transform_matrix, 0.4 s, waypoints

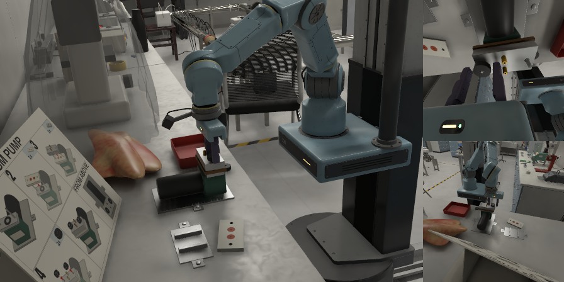R 538 334 121, -1 1 -100, 4 -100 -1, 40. Camera 754 1292 570, -21 -89 -40, -96 26 -8
matrix: 0.999 0.043 -0.009 0.538 0.044 -0.999 0.008 0.334 -0.009 -0.009 -1.000 0.121; gripper: 0.040

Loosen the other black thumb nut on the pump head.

matrix: 0.999 -0.035 -0.009 0.536 -0.035 -0.999 0.009 0.335 -0.009 -0.009 -1.000 0.119
